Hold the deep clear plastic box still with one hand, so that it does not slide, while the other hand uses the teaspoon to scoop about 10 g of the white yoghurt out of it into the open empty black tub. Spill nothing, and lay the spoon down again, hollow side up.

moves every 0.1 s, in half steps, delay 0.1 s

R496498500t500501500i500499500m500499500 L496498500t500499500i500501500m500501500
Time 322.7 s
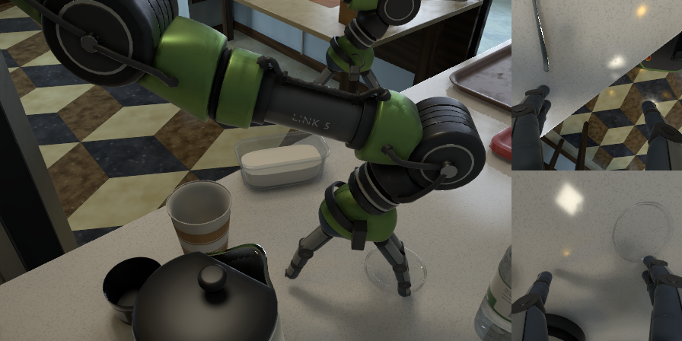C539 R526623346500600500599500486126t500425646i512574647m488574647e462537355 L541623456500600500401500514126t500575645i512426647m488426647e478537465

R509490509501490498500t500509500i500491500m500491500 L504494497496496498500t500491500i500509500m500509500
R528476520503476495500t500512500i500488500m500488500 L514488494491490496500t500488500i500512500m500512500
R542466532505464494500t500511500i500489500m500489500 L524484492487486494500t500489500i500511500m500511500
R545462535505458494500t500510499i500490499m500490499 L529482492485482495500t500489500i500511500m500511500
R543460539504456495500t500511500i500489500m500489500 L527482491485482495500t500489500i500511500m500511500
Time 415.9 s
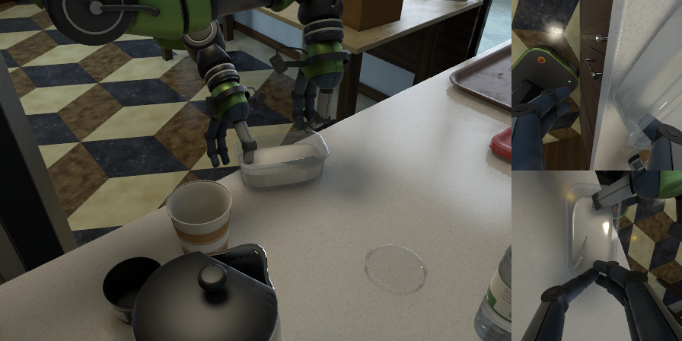C539 R518607415485599502467494594000t500495645i512503646m488503646e444542390 L484630418503594467558471424075t500547645i512455647m488455647e395557481

hold
L498492499
L498484499
L498478499
L500474500t500499500
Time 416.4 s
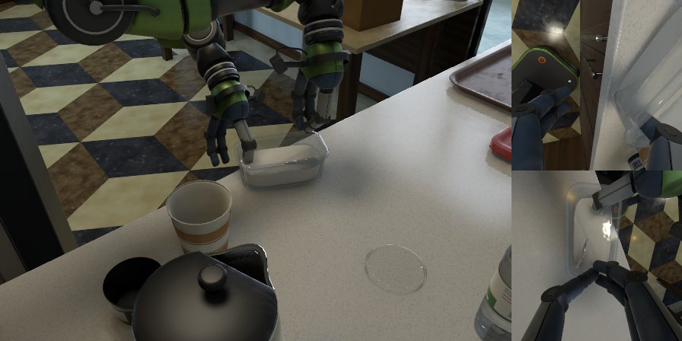C539 R518607415485599502467493594000t500495645i512503646m488503646e444542390 L484629418503594467558472424073t500545646i512455647m488455647e395557481

L499476502502504501500t500500501
L500480504502506501500t500501500
L501486507502510501500t500502500
L504492511502514501500
L503496512504516502500
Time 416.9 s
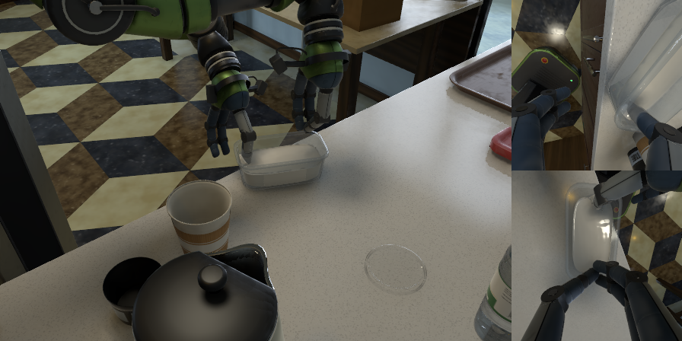C539 R518607415485599502467494594000t500495645i512503646m488503646e444542390 L484625419502595468556473422073t500545646i512455647m488455647e394557480

L503496512504516502500
hold
L498498504502506501500
hold
hold
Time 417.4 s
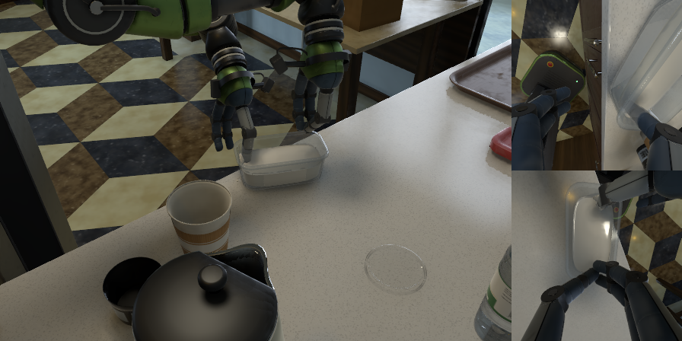C539 R518607415485599502467493594000t500495645i512503646m488503646e444542390 L485624422498595470548475416074t500546646i512455647m488455647e397557479

hold
hold
hold
hold
hold
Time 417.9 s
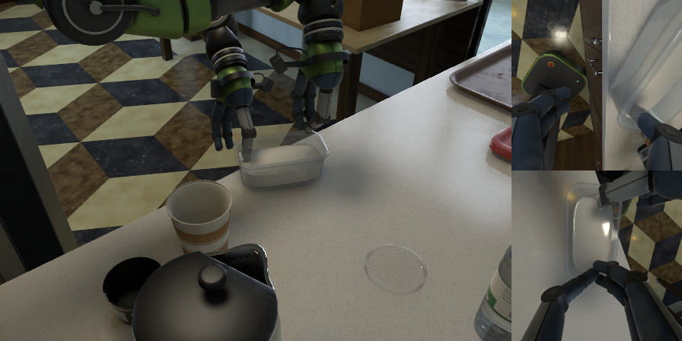C539 R518607415485599502467494594000t500495645i512503646m488503646e444542390 L485624422497595470548475416074t500546646i512455647m488455647e397557479

hold
hold
hold
hold
hold
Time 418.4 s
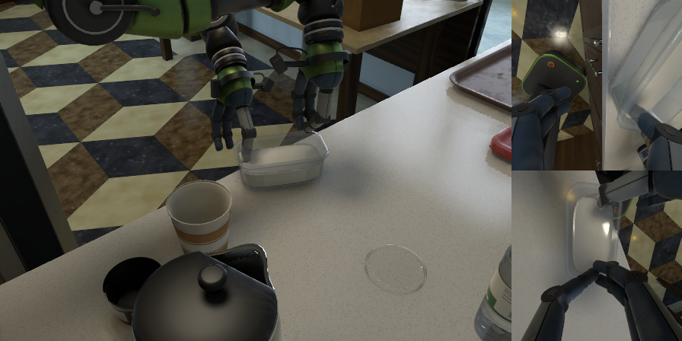C539 R518607415485599502467494594000t500495645i512503646m488503646e444542390 L485624422497595470548475416074t500546646i512455647m488455647e397557479

hold
hold
hold
hold
hold
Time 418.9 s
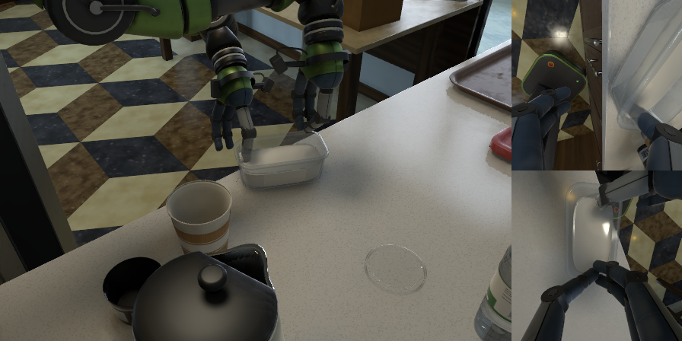C539 R518607415485599502467494594000t500495645i512503646m488503646e444542390 L485624422497595470548475416074t500546646i512455647m488455647e397557479

hold
hold
hold
hold
hold
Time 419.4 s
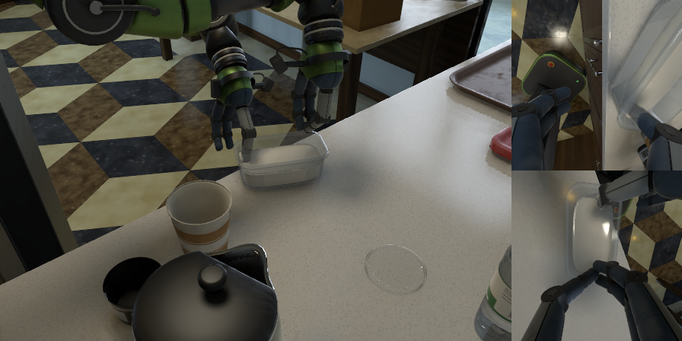C539 R518607415485599502467494594000t500495645i512503646m488503646e444542390 L485624422497595470548475416074t500546646i512455647m488455647e397557479

hold
hold
hold
hold
hold
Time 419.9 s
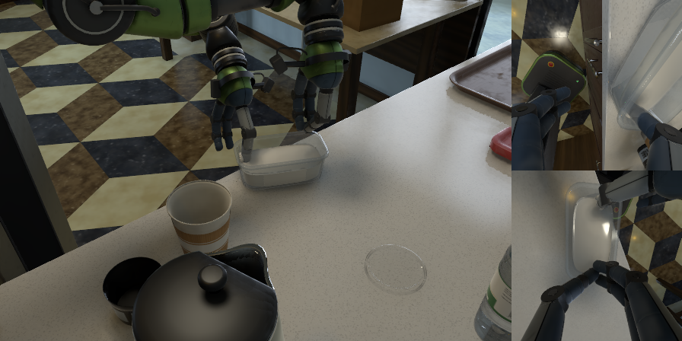C539 R518607415485599502467494594000t500495645i512503646m488503646e444542390 L485624422497595470548475416074t500546646i512455647m488455647e397557479

hold
hold
hold
hold
hold
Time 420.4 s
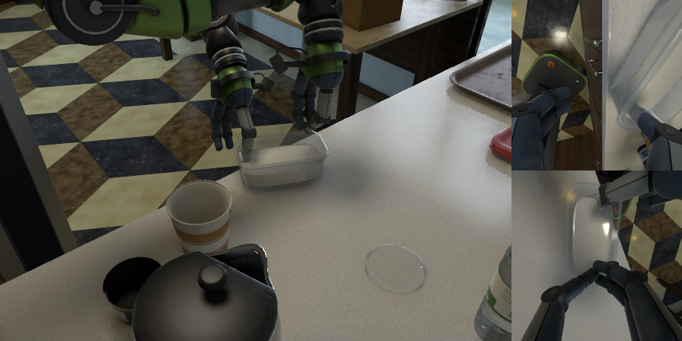C539 R518607415485599502467494594000t500495645i512503646m488503646e444542390 L485624422497595470548475416074t500546646i512455647m488455647e397557479

hold
hold
hold
hold
hold
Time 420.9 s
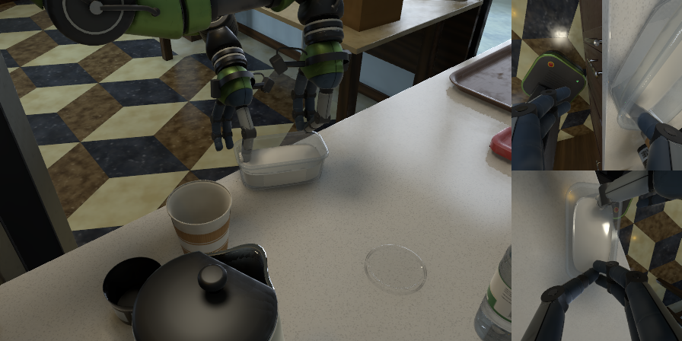C539 R518607415485599502467494594000t500495645i512503646m488503646e444542390 L485624422497595470548475416074t500546646i512455647m488455647e397557479

hold
hold
hold
hold
hold
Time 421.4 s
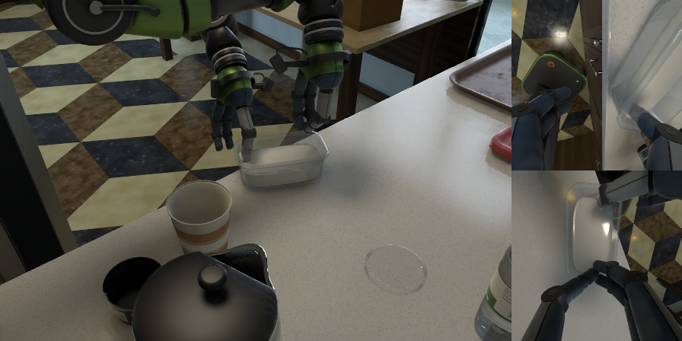C539 R518607415485599502467494594000t500495645i512503646m488503646e444542390 L485624422497595470548475416074t500546646i512455647m488455647e397557479

hold
hold
hold
hold
hold
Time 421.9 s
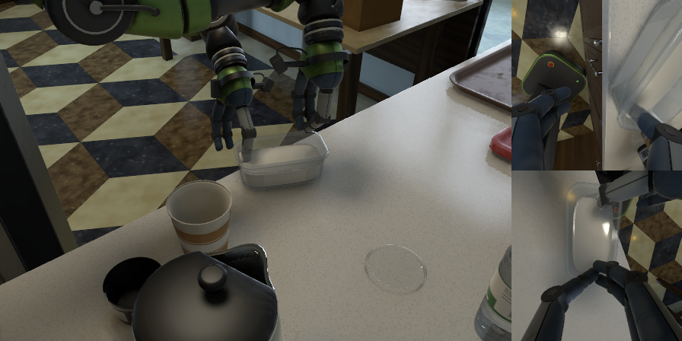C539 R518607415485599502467494594000t500495645i512503646m488503646e444542390 L485624422497595470548475416074t500546646i512455647m488455647e397557479

hold
hold
L498504499
L500510500
L500516500
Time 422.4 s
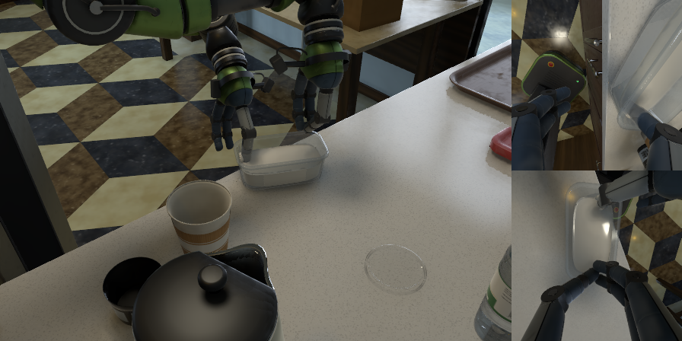C539 R518607415485599502467494594000t500495645i512503646m488503646e444542390 L485625422497595470548475416074t500546646i512455647m488455647e397557479

L500516500
L498516499
L498514499
L498510499
hold
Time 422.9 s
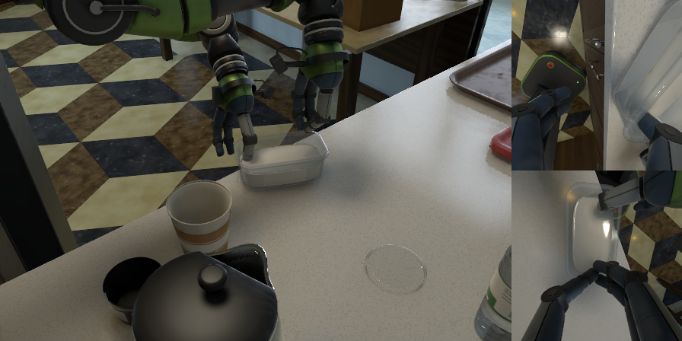C539 R518607415485599502467494594000t500495645i512503646m488503646e444542390 L485628422497595470548475416074t500546646i512455647m488455647e398558478

hold
hold
hold
hold
hold
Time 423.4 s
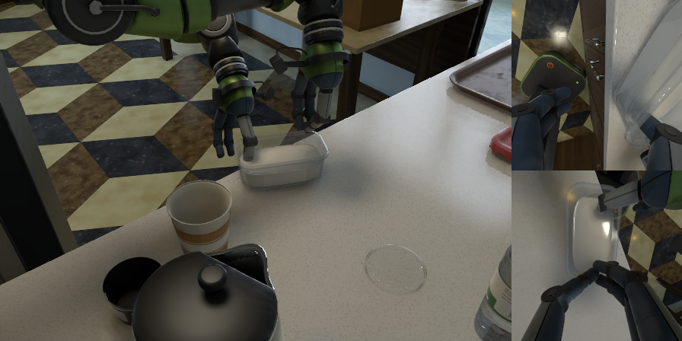C539 R518607415485599502467494594000t500495645i512503646m488503646e444542390 L485629422497595470548475416075t500547646i512455647m488455647e398558478

hold
L498502499
hold
hold
hold
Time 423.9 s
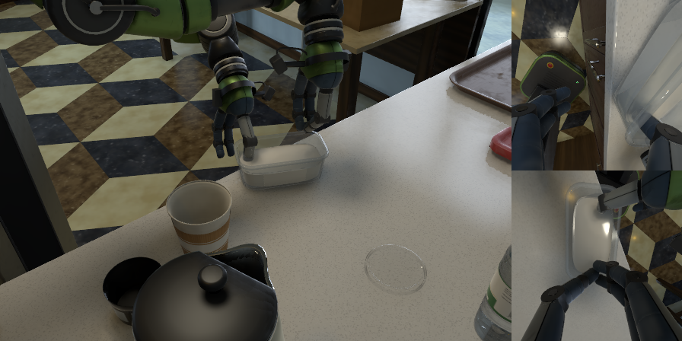C539 R518607415485599502467494594000t500495645i512503646m488503646e444542390 L485629422497595470548475416075t500547646i512455647m488455647e398558478

L498502499
Lt500499499
hold
L498502499
L498502499t500499500
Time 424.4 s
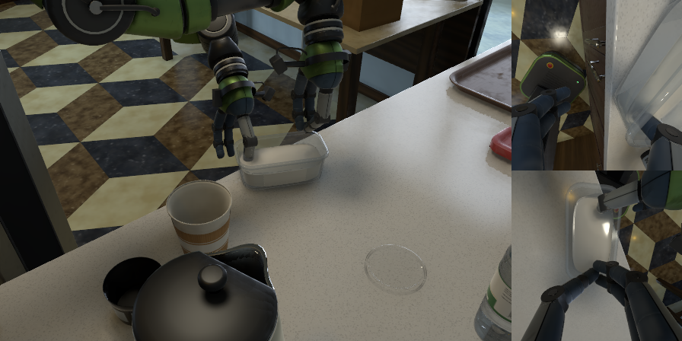C539 R518607415485599502467494594000t500495645i512503646m488503646e444542390 L485629422498595470548474416075t500547645i512455647m488455647e398558478

hold
L498502499t500499501
hold
Lt500498501
hold
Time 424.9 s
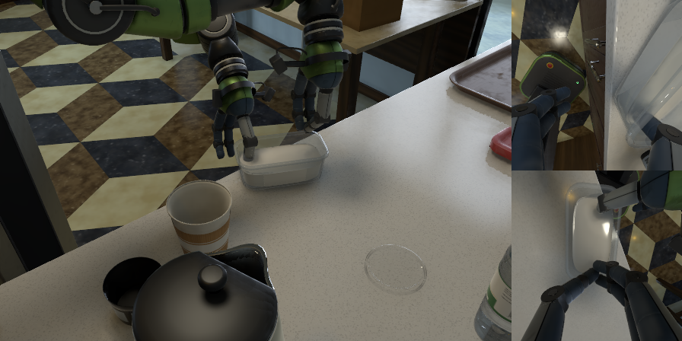C539 R518607415485599502467494594000t500495645i512503646m488503646e444542390 L485629422498595470548474416076t500548645i512455647m488455647e398558478

L498504499
hold
hold
Lt500497501
hold
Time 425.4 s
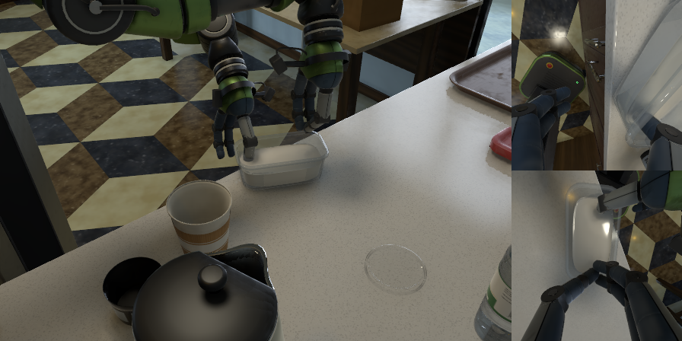C539 R518607415485599502467494594000t500495645i512503646m488503646e444542390 L485629422498595469548474416075t500547645i512455647m488455647e398558478

hold
hold
Lt500497500
hold
hold
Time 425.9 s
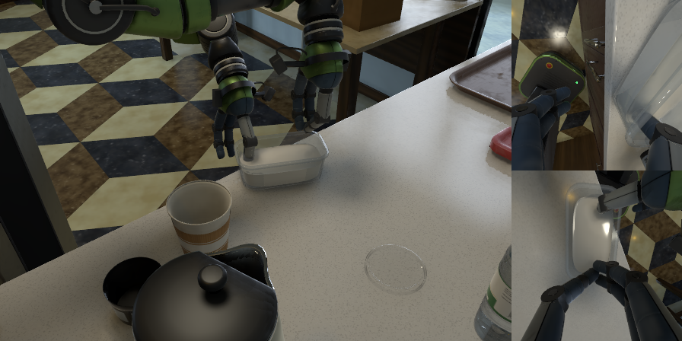C539 R518607415485599502467494594000t500495645i512503646m488503646e444542390 L485629422498595469548474416075t500547646i512455647m488455647e398558478

hold
hold
hold
hold
Lt500497500
